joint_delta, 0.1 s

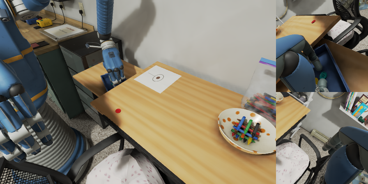R joints 140 3 51 112 89 50 -75, 597 60 1058, 0 0 -100, 100 0 0, 154, tips 26 -17 196, 37 167 199, 7 168 200, -22 168 194. L joints 117 26 -46 132 -69 75 -2, 332 528 782, 7 -3 -100, -92 38 -7, 15, tips 30 -46 176, 31 -104 179, 11 -70 117, -19 -65 105. Torso joints 255. Camera 1001 85 1371, -54 53 -65, 72 69 -4

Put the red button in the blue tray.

L500500500500500500500501t500500500i500500500m500500502r500501502
